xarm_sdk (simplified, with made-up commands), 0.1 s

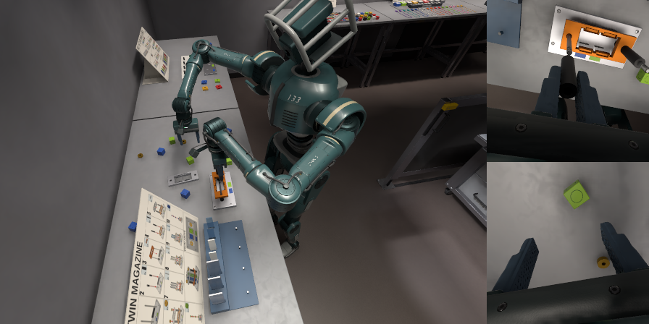R 422 -298 126, 0 0 -100, 94 -34 0, 72. L 408 21 218, 0 0 -100, -34 -94 0, 17. Base. Camera 626 581 919, -34 -58 -74, -86 51 -1
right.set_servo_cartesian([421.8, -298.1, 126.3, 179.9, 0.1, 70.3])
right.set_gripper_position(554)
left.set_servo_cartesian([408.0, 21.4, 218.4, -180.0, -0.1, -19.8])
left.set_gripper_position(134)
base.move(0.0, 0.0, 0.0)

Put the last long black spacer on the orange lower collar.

right.set_servo_cartesian([422.0, -298.6, 126.0, 179.9, 0.1, 70.3])
left.set_servo_cartesian([410.5, 20.8, 217.8, -180.0, -0.1, -19.8])
left.set_gripper_position(68)
base.move(-0.1, 0.1, 0.0)
